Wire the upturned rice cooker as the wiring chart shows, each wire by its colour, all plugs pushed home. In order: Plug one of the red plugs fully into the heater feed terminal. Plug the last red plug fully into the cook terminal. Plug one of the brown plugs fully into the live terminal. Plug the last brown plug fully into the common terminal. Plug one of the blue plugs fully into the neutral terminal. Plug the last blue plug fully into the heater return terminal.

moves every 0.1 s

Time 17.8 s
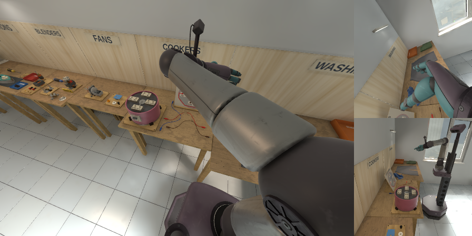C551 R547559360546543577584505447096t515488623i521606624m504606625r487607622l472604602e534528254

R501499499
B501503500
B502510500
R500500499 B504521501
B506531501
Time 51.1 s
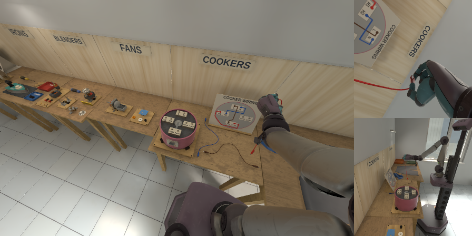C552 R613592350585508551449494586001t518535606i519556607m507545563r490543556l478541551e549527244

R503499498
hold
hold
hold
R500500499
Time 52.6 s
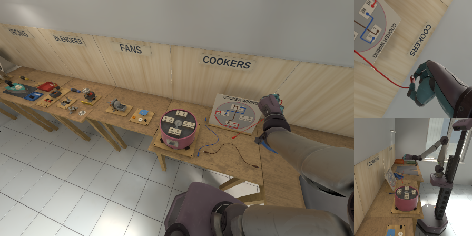C552 R614592350586508551450494586001t518535606i519556608m507545563r490543556l478541551e549527245

hold
hold
hold
hold
hold
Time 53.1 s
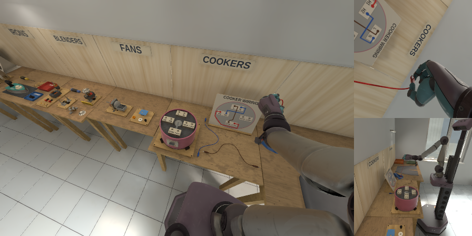C552 R614592350586508551450494586001t518535606i519556608m507545563r490543556l478541551e549527245

hold
hold
hold
Rt499503498
hold
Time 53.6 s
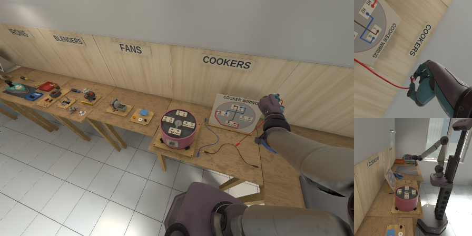C552 R614592350586508551450494586001t518535606i519556608m507545563r490543556l478541551e549527245

hold
hold
hold
hold
hold
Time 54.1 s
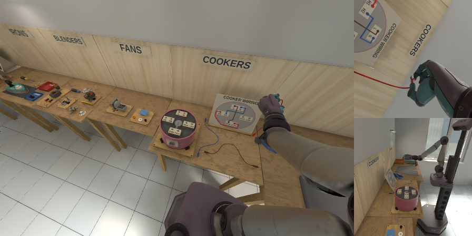C552 R614592350586508551450494586001t517535606i519556608m507545563r490543556l478541551e549527245

hold
hold
hold
hold
hold
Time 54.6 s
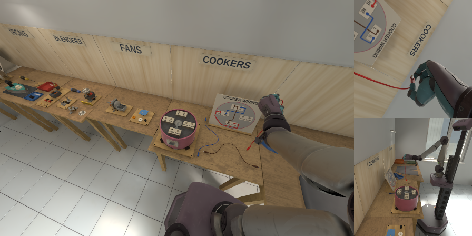C552 R614592350586508551450494586001t517535606i519556608m507545563r490543556l478541551e549527245

hold
hold
hold
hold
hold
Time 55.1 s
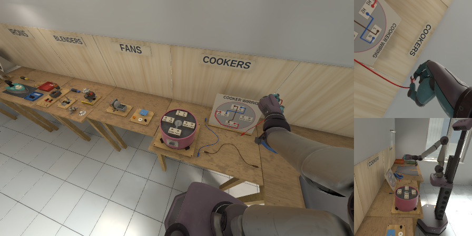C552 R614592350586508551450494586001t517535606i519556608m507545563r490543556l478541551e549527245

hold
hold
hold
hold
hold
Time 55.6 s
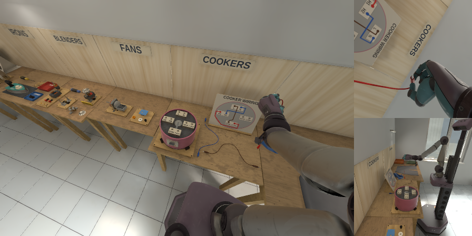C552 R614592350586508551450494586001t517535606i519556608m507545563r490543556l478541551e549527245

hold
hold
hold
hold
hold
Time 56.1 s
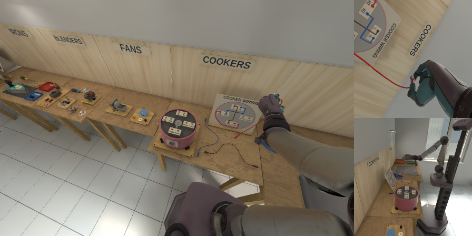C552 R614592350586508551450494586001t517535606i519556608m507545563r490543556l478541551e549527245

hold
hold
hold
hold
hold
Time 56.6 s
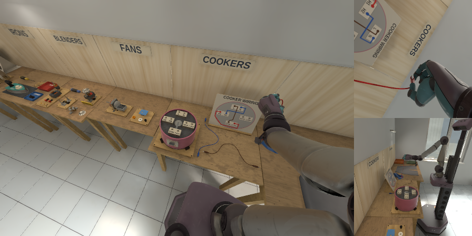C552 R614592350586508551450494586001t517535606i519556608m507545563r490543556l478541551e549527245

hold
hold
hold
hold
hold
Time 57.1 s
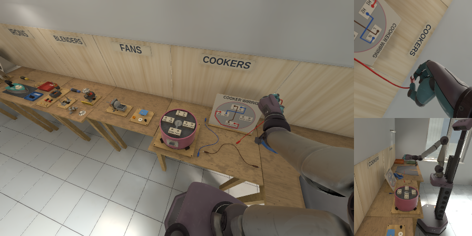C552 R614592350586508551450494586001t517535606i519556608m507545563r490543556l478541551e549527245

hold
hold
hold
hold
hold
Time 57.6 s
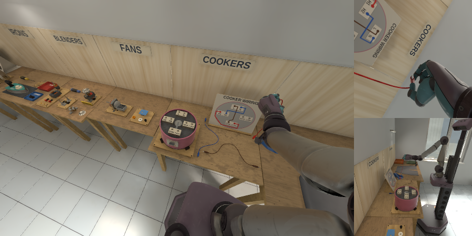C552 R614592350586508551450494586001t517535606i519556608m507545563r490543556l478541551e549527245

hold
hold
hold
hold
hold
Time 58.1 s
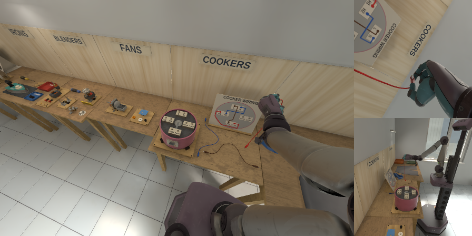C552 R614592350586508551450494586001t517535606i519556608m507545563r490543556l478541551e549527245

hold
hold
hold
hold
hold
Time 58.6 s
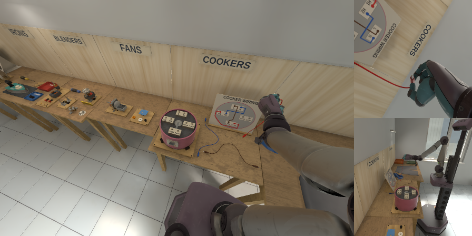C552 R614592350586508551450494586001t517535606i519556608m507545563r490543556l478541551e549527245

hold
hold
hold
hold
hold
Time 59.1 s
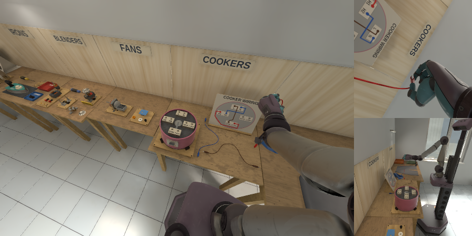C552 R614592350586508551450494586001t517535606i519556608m507545563r490543556l478541551e549527245

hold
hold
hold
hold
Rt500503499i502493496
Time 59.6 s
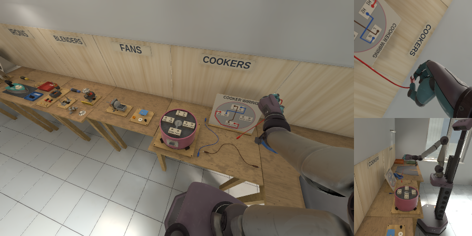C552 R614592350586508551450494586001t517535606i519556608m507545563r490543556l478541551e549527245

hold
hold
hold
hold
hold
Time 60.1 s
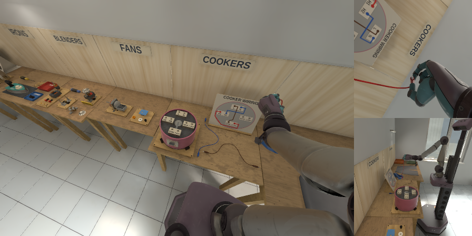C552 R614592350586508551450494586001t517534606i520556608m507545563r490543556l478541551e549527245

hold
hold
hold
hold
hold
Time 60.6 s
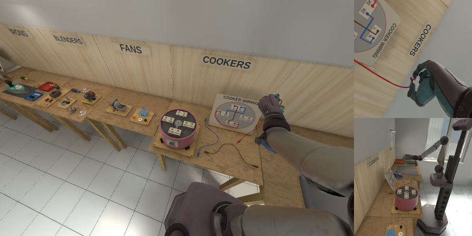C552 R614592350586508551450494586001t517534606i520556608m507545563r490543556l478541551e549527245

hold
hold
hold
hold
hold
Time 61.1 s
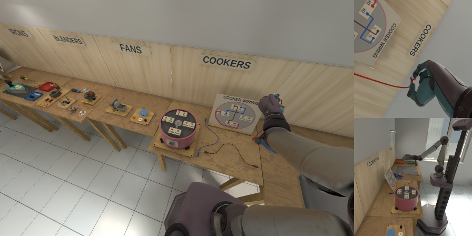C552 R614592350586508551450494586001t517534606i520556608m507545563r490543556l478541551e549527245

hold
hold
hold
hold
hold
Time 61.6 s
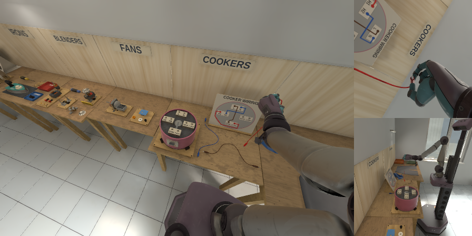C552 R614592350586508551450494586001t517534606i520556608m507545563r490543556l478541551e549527245

hold
hold
hold
hold
hold
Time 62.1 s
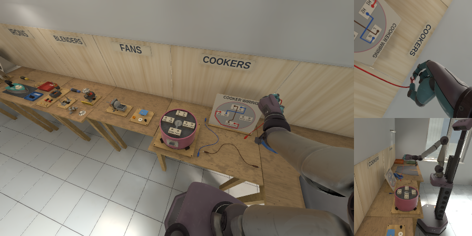C552 R614592350586508551450494586001t517534606i520556608m507545563r490543556l478541551e549527245

hold
hold
hold
Rt502504498i500494496
hold
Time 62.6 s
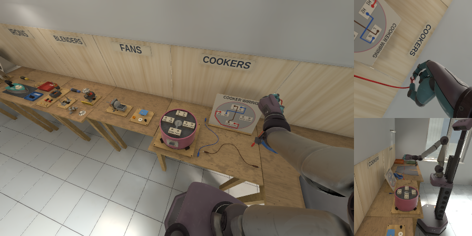C552 R614592350586508551450494586001t518534606i520556608m507545563r490543556l478541551e549527245

hold
hold
hold
hold
hold
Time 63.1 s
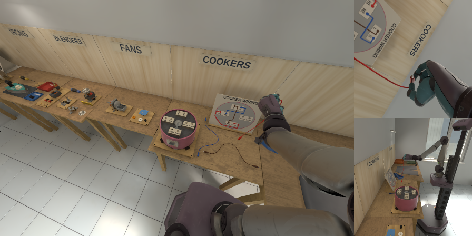C552 R614592350586508551450494586001t519534606i519556607m507545563r490543556l478541551e549527245

hold
hold
Rt499504498
hold
hold
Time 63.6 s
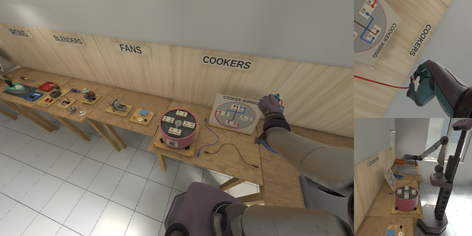C552 R614592350586508551450494586001t519534606i519556607m507545563r490543556l478541551e549527245

R497508497499499501500
R493516496499497501500
R489526494499495502500
R487532492499493502500
R487538487499492502500
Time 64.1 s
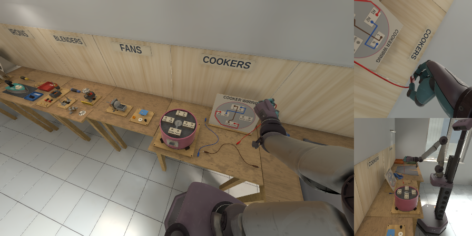C552 R611599349583510555446495584001t519534606i519556607m507545563r490543556l478541551e551527248

R489542482498491502500
R493544477498491503500
R497544473498490503500
R501542470497491504500
R503541468497491504500
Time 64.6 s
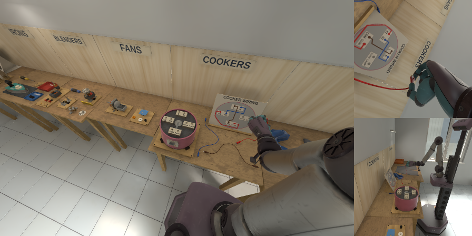C552 R607617340575515565435495576001t519534606i519556607m507545563r490543556l478541551e558529260

R505540467497491504500
R507540467497491504500t499504498i501495497
R511539467496492504500i501494496
R514538468496492504500t499506497i501493495
R517537468496493504500t499505498i501494496l500501500
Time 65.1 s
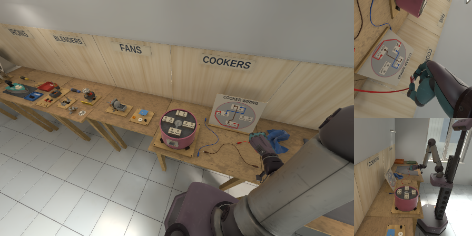C551 R613635324567522571428495569001t518534606i519556607m507545563r490543556l478541551e575538271

R520537469496493504500t499504498i501495497
R523537470495493504500
R525536471495493504500
R527535472494493504500
R528534473494493504500
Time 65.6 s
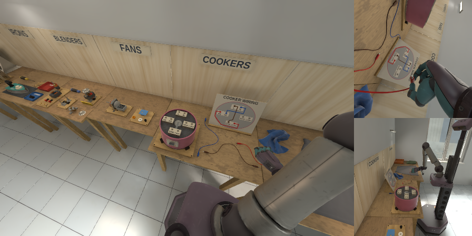C551 R622651312557530576421494562001t517534606i519556607m507545563r490543556l478542551e594551277

R530533474494494504500
R531533475493494505500
R531533475493494505500
R531532475492494505500
R531532476492494505500
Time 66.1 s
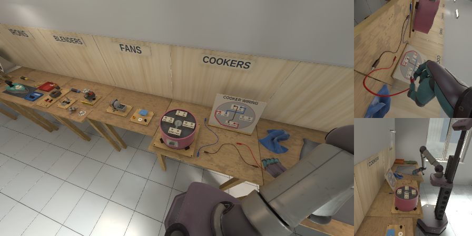C552 R634668304547541578416494554001t517534606i519556607m507545563r490543556l478542551e608567279

R531533476491494505500
R530534477491494505500
R530534477491495505500
R529535478490495505500
R528536480490496505500
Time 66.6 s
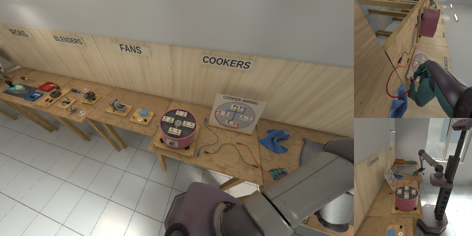C552 R646683294537554576412494547001t517534606i519556607m507545563r490543556l478542551e619580277

R526535483490496504500
R522534486491496504500
R518530490492497503500
R514525492493498503500
R509516495
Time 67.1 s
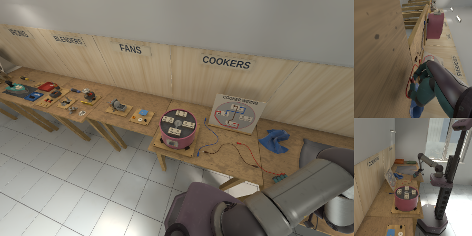C552 R655697289529565570410494543001t517534606i519556607m507545563r490543556l478542551e625593277

R504508497
R501503499
hold
hold
hold
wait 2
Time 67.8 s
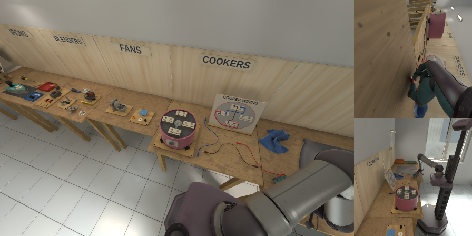C552 R656700288529567569410495543001t517534606i519556607m507545563r490543556l478542551e625595276

R498499500
hold
R498499500500499500500
hold
hold
hold
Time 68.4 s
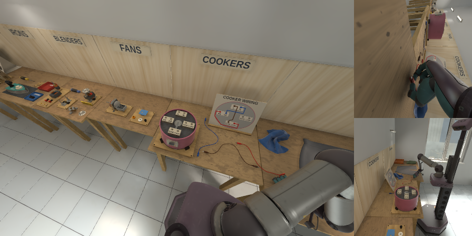C552 R656699288528567569409495542001t517534606i519556607m507545563r490543556l478542551e625595277

Rt501502499i501497498
Rt499500500i500499500
Rt500498500i500502500
Rt500495501i499504500
Rt500491500i499510499m500499503r500499502l500499501
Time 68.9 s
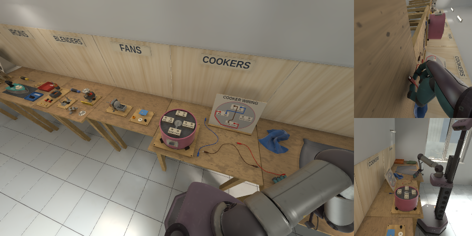C552 R656699288528567569409495542006t517531606i518559607m507545563r490543556l478542551e625595277

Ri498510500m500499506r500496504l501497503
Rt500497500i499507500m500500507r500499505l501497504
Ri500502501m500500506r500499503l500499504
Rm500500506r500501505l500500503
hold
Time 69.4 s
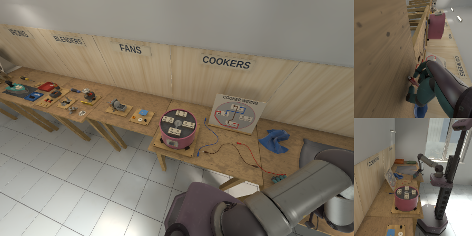C552 R656699288528567569409495542014t517526607i517567608m507544572r490541562l478540556e625595277

R499496499l501500502
R498491498r500500502
R496482497l500500502
R493472495r500499501l500500502e490479505
R489461495500499500500r500499501
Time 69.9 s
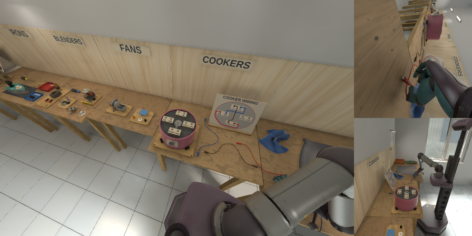C552 R655693287528567569409495542014t517527607i518567608m507544574r490541565l478539559e624591277

R483452496500497501500
R477448499501493502500
R471451504502486503500e480461498
R469458509502481504500e483466495
R469467514502477505500e486471491
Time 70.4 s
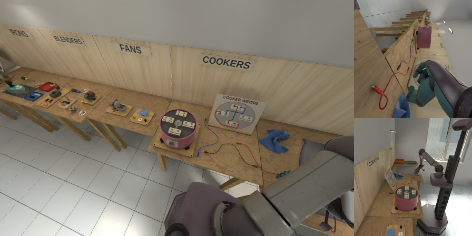C552 R644674289515566573404491527014t517527607i518567608m507544574r490540566l478540559e616576278

R470475517501476505500e488479495
R471482520501476504500e490486500
R473487522501475504500e492490501
R474491525501475503500e493495505
R475495527501475502500
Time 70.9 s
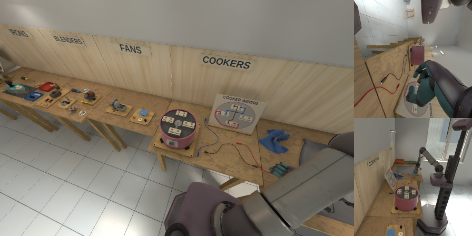C552 R632668297485565574401485493014t517527607i518567608m507544574r490540566l478540559e612570277

R476498530500475501500
R477502532500476501500
R478506534499476500500
R480509536499476499500
R481511538500476498500
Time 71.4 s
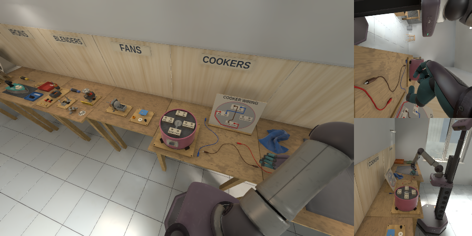C551 R622666310461566564409485460014t517527607i518567608m507544574r490540566l478540559e608569285

R483514541500476497500
R484517543500476496500
R485520545499477495500
R487523547499477494500
R489526548499479494500
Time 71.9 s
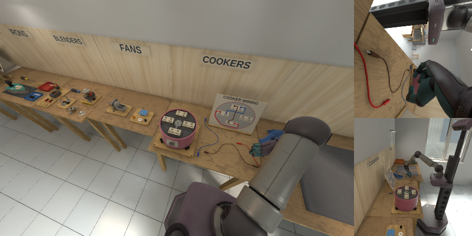C551 R616675327446569547427489432014t517527607i518567608m507544574r490540566l478540559e603579297

R491530548500480493500
R493531545500483493500
R495530539501487494500
R497526530501491496500
R499521519
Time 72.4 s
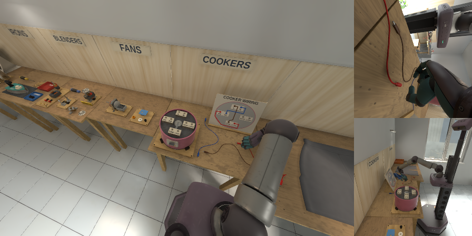C551 R614687343442574535443494418014t517527607i518567608m507544574r490540566l478540559e600595307

R500514510
R500508505
hold
hold
hold
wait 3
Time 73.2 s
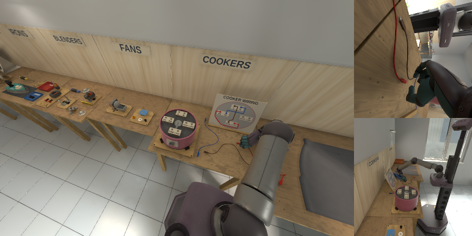C551 R614690346443574535443495418014t517527607i518567608m507544574r490540566l478540559e600600308

R501499498
hold
hold
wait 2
R500504499500496499500
R501509499500491499500
